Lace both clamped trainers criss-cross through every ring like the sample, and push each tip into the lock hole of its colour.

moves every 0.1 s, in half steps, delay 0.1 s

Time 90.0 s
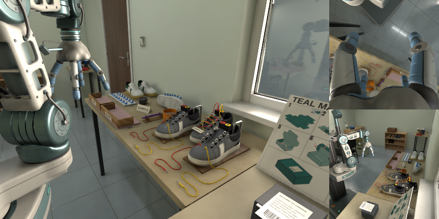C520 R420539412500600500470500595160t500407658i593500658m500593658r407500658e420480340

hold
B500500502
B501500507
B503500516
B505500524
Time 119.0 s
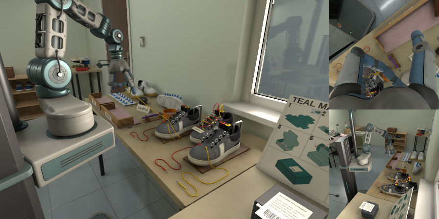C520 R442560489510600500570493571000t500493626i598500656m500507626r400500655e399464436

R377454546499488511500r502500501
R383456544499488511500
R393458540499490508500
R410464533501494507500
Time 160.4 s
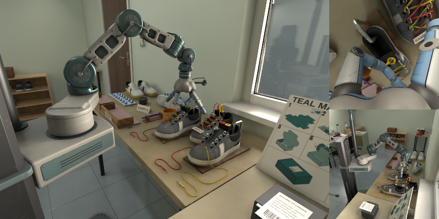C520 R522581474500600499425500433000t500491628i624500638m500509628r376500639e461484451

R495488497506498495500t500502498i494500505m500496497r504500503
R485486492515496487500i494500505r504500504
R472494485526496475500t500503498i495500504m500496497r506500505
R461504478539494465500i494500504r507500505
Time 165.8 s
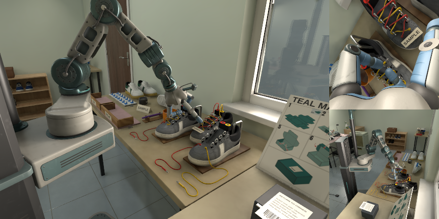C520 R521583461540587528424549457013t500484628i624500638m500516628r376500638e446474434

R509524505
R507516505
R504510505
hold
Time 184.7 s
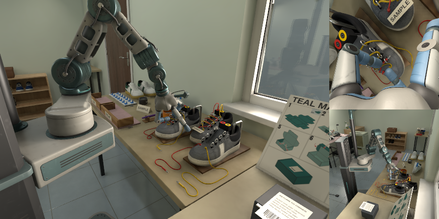C520 R506590454528593525422537450015t500482628i624500639m500516627r376500639e444473432

R515518487495500488500t500501500
R515524496
R513524503500500497500
R508520504
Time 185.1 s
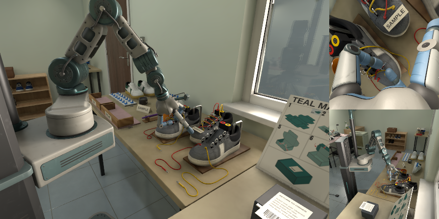C520 R509594452534591523424541449014t500483628i624500638m500516627r376500639e445475432

R507514505
hold
hold
hold
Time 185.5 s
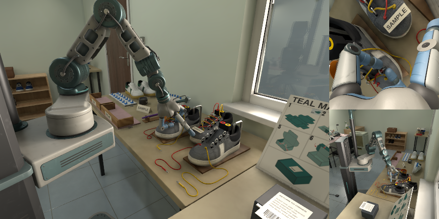C520 R510596453535591524425542449013t500484628i624500638m500516627r376500639e449477432

R498502501
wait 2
Rt500505500m500495500
hold
Rt500505500m500495500
R500500500t500505500m500495500
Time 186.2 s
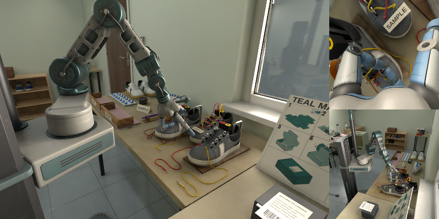C520 R510596453534591524425542449006t500488628i624500638m500512627r376500639e449477432

Rt500505500m500495500
Rt500501499m500499500
Rt500502496i499500501m500496495r501500501
Rt500504494i495500504m500492491r505500504
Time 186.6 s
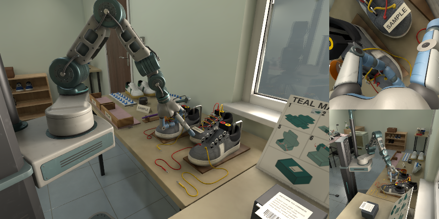C520 R510596453534591524425542449001t500490628i624500638m500510628r376500639e449477432

Rt500503497i493500506m500495495r507500506
R503500495t500503498i493500506m500496497r507500506
R507498489i493500505r507500505
R512496480i493500505r507500505
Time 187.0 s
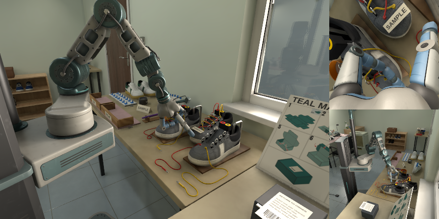C520 R511597452534591524425542449000t500491627i617500644m500508626r383500644e449477432

R516494476i493500505r507500505
R518482475t500503498i493500505r507500505
R515466477i493500505r507500505
R509450474498502504500i493500504r506500503
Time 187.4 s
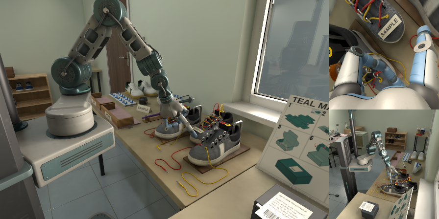C520 R514594447534591524425542449000t500491627i609500650m500508626r391500650e450477430

R504440468498502510500t500504497i496500502m500495496r503500502
R496438451497504521500
R485440429494508531500i497500501m500494495r503500501
R478446411491510536500t500504496i496500502m500492493r501500500
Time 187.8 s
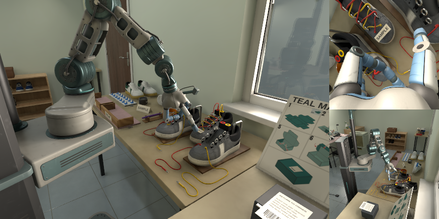C520 R513581438525594521419533451000t500491627i603500653m500509627r395500653e445471428

R475454401493510535500t500505496i496500502m500491492e505494481
R471464391492510525500t500506495i496500502m500491491r503500501
R468474378492510515500t500507494m500490490r505500502
R467480374492510509500m500491491
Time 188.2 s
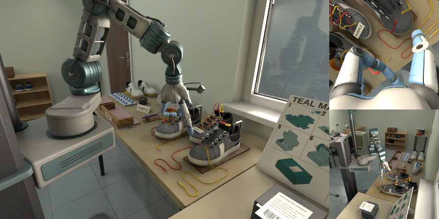C520 R507572416507599514411513456000t500493626i599500655m500507626r398500654e445469424

R466482372492510506500t500506496m500491492
R466482372492510506500m500490491
R466484372492510506500e518492472
R469484372491512505500e528492471
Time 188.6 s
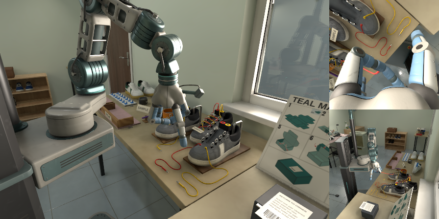C520 R500568389504600509408507462000t500493626i598500656m500507626r401500655e444468418

R469484372491512505500t500506494m500490489r501500501e530496467
R467484374491510505500
R468482375493510504500
R473482387493508504500
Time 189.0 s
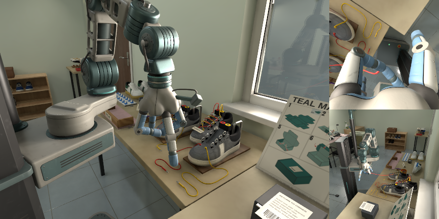C520 R493565361501600503405502469000t500493627i598500656m500507626r402500656e450467411

R476482403494506502500e526504460
R481482425
R488484442t500505495i499500500m500491490r501500500
R493488461498500501500t500503498i498500501m500494494r502500501
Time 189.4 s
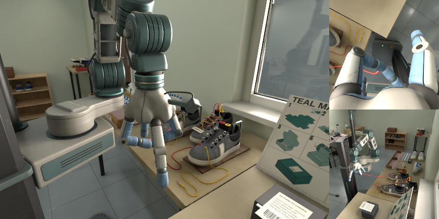C520 R488561342500600501404501472000t500493627i598500656m500507626r402500656e455468401

R495492475t500502499m500496496r501500500
R500496487
Ri501500500
Rr499500500
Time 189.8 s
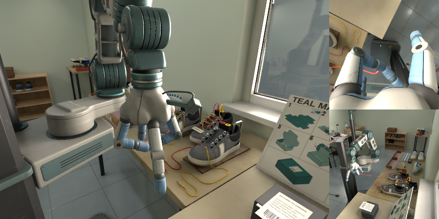C520 R487559337500600500404500472000t500493627i596500657m500507627r404500656e457469398

hold
hold
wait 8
R503498516
R507498536500498500500
